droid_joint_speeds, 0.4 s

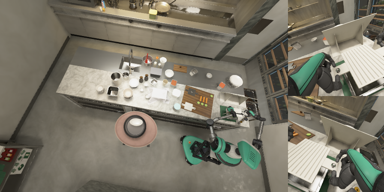R joints 60 37 -29 70 66 -76 10, 632 -250 203, -6 36 -93, 99 16 0, 16, tips 19 25 107, 21 67 108, 6 45 62, -10 43 56, -22 42 50. L joints 69 16 -58 84 38 -78 71, 598 -38 207, 6 -37 -93, -99 -16 0, 16, tips 17 -24 108, 18 -66 108, 6 -45 63, -10 -43 56, -22 -42 51. Torso joints 373. Base. Camera -291 1142 1925, 37 8 -93, 32 -95 5

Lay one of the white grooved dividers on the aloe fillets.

[-0.03, 0.00, 0.00, 0.00, 0.00, 0.02, -0.01, 0.99, 0.000, 0.000, 0.000, 0.000, 0.000, 0.000, 0.000, 0.000, 0.000, 0.000, 0.000, 0.000, 0.000, 0.000, 0.000, 0.00, 0.02, -0.06, 0.01, 0.01, 0.05, 0.04, 0.99, 0.000, 0.000, 0.000, 0.000, 0.000, 0.000, 0.000, 0.000, 0.000, 0.000, 0.000, 0.000, 0.000, 0.000, 0.000, -0.001, 0.000, 0.000, 0.000]
